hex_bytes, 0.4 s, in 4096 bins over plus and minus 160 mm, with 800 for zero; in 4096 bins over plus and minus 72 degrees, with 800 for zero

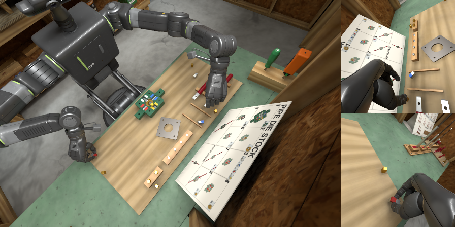R -430 707 123, 0 100 0, -16 0 -99, 1, tips 15 33 124, 17 56 125, 7 43 72, -9 40 64, -21 39 58. L 100 613 325, 0 100 0, 17 0 99, 22, tips 15 -21 125, 15 -72 126, 6 -44 75, -10 -40 67, -22 -39 60. Base. Camera 742, -9 91 40, 99 10 0

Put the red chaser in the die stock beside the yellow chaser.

8677725E08238078E4FE78008008008008008008018027CD8017FF7CF80D80E7D88078007FB800800800C57800800800800800800800800800800800800800800800800800800
